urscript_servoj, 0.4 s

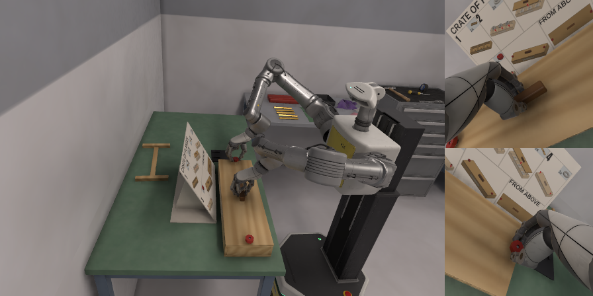R joints 115 65 -115 122 -116 54 -86, 554 -189 84, 0 0 -100, 100 -5 0, 22, tips 15 30 134, 26 68 135, 7 69 135, -11 45 62. L joints 105 53 -98 116 -115 65 -88, 567 87 83, 1 0 -100, -100 3 -1, 15, tips 16 -34 133, 27 -65 135, 9 -65 135, -11 -47 60. Torso joints 607. Base. Camera 799 1021 866, -12 -85 -51, -99 10 7
servoj([2.0085, 1.1358, -2.0147, 2.1263, -2.0283, 0.9492, -1.5080]) # right
rq_move(200) # right
set_thumb([0.015, 0.030, 0.134]) # right
set_index([0.026, 0.068, 0.135]) # right
set_middle([0.007, 0.069, 0.135]) # right
set_ring([-0.011, 0.045, 0.062]) # right
servoj([1.8383, 0.9336, -1.7133, 2.0199, -2.0157, 1.1273, -1.5365]) # left
rq_move(217) # left
set_thumb([0.016, -0.034, 0.133]) # left
set_index([0.027, -0.065, 0.135]) # left
set_middle([0.009, -0.065, 0.135]) # left
set_ring([-0.011, -0.047, 0.060]) # left
set_torso([0.607])
set_base([0.000, 0.000, 0.0000])

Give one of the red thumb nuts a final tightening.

servoj([2.0074, 1.1043, -2.0008, 2.1178, -2.0078, 1.0299, -1.4034]) # right
rq_move(240) # right
set_thumb([0.019, 0.067, 0.118]) # right
set_index([0.023, 0.049, 0.128]) # right
set_middle([0.005, 0.051, 0.127]) # right
set_ring([-0.011, 0.046, 0.060]) # right
servoj([1.8323, 0.9303, -1.7160, 2.0202, -2.0194, 1.1209, -1.5394]) # left
rq_move(254) # left
set_thumb([0.020, -0.069, 0.117]) # left
set_index([0.022, -0.044, 0.126]) # left
set_middle([0.006, -0.048, 0.127]) # left
set_base([0.000, 0.000, 0.0001])
